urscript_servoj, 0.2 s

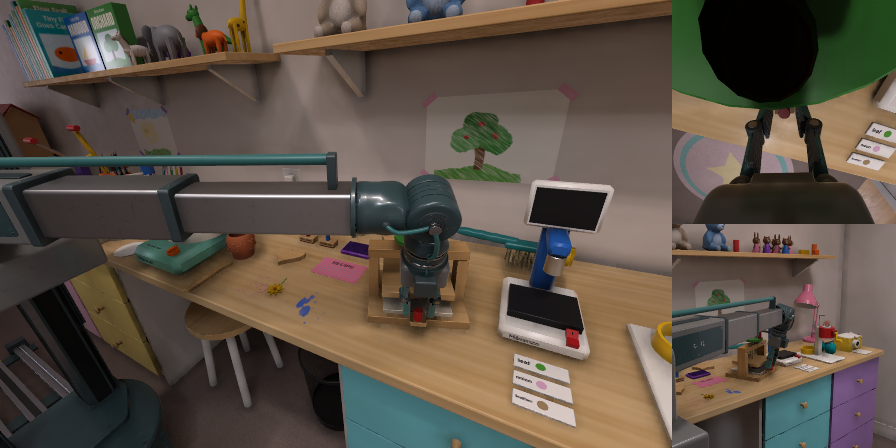R joints -23 88 197 221 15 -87 -87, 837 401 56, -8 24 -97, 94 34 0, 30. Torso joints 496. Camera 937 -36 443, -46 77 -44, 87 49 -7
servoj([-0.4059, 1.5371, 0.197, 0.221, 0.2572, -1.5212, -1.5194])
rq_move(175)
set_torso([0.496])

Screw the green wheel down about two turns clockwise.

servoj([-0.4048, 1.5797, 0.198, 0.222, 0.2568, -1.5626, -1.5094])
rq_move(184)
